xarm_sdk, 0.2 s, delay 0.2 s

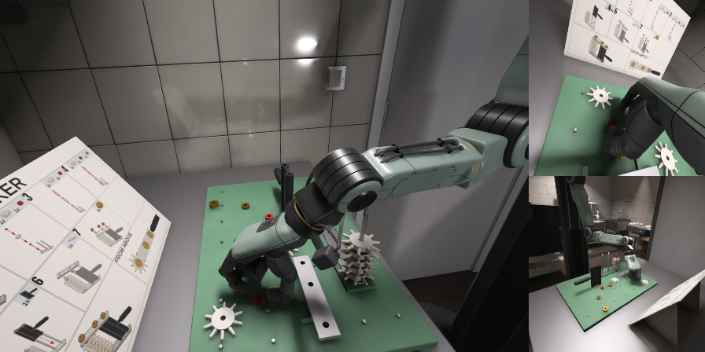R 656 186 32, 3 10 -99, 94 -33 0, 17, tips 22 31 129, 23 82 131, 8 52 89, -13 49 79. Base. Camera 631 481 422, 2 -89 -46, -100 0 -4
arm.set_servo_cartesian([656.3, 186.2, 32.1, -179.9, -6.1, 70.7])
arm.set_gripper_position(127)
arm.move_thumb(22.4, 30.8, 129.0)
arm.move_index(22.7, 82.0, 130.7)
arm.move_middle(8.1, 52.3, 89.1)
arm.move_ring(-13.5, 48.5, 79.4)
base.move(0.0, 0.0, 0.0)

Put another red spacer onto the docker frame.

arm.set_servo_cartesian([655.9, 186.7, 17.6, -179.9, -6.1, 70.7])
arm.set_gripper_position(108)
arm.move_thumb(22.5, 32.5, 127.8)
arm.move_index(22.8, 80.3, 129.5)
arm.move_middle(8.1, 52.3, 89.2)
arm.move_ring(-13.5, 48.5, 80.4)
base.move(0.1, 0.0, 0.0)
